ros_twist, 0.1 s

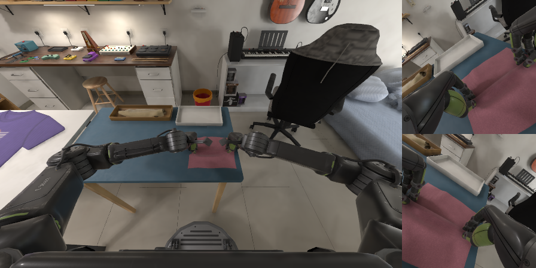R 472 -134 796, 2 14 -99, 100 4 2, 0, tips 16 38 125, 22 52 126, 5 52 125, -13 47 122, -28 49 109. L 474 30 795, 0 -13 -99, -100 10 -2, 0, tips 16 -33 124, 21 -46 124, 8 -47 124, -12 -46 122, -28 -49 109. Base. Head 0 49. Camera 98 0 1333, 66 0 -75, 0 -100 0

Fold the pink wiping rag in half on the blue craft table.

right_twist: {linear: {x: -0.006, y: -0.010, z: 0.058}, angular: {x: 0.00, y: 0.00, z: 0.00}}
right_gripper: {position: 0.000}
right_thumb: {thumb_x: 0.000, thumb_y: 0.000, thumb_z: 0.000}
right_index: {index_x: 0.000, index_y: 0.000, index_z: 0.000}
right_middle: {middle_x: 0.000, middle_y: 0.000, middle_z: 0.000}
right_ring: {ring_x: 0.000, ring_y: 0.000, ring_z: 0.000}
right_little: {little_x: 0.000, little_y: 0.000, little_z: 0.000}
left_twist: {linear: {x: 0.004, y: 0.010, z: 0.069}, angular: {x: 0.00, y: 0.00, z: 0.00}}
left_gripper: {position: 0.000}
left_thumb: {thumb_x: 0.000, thumb_y: 0.000, thumb_z: 0.000}
left_index: {index_x: 0.000, index_y: 0.000, index_z: 0.000}
left_middle: {middle_x: 0.000, middle_y: 0.000, middle_z: 0.000}
left_ring: {ring_x: 0.000, ring_y: 0.000, ring_z: 0.000}
left_little: {little_x: 0.000, little_y: 0.000, little_z: 0.000}
cmd_vel: {linear: {x: 0.000, y: 0.000}, angular: {z: 0.00}}
head: {pan: 0.00, tilt: 0.00}
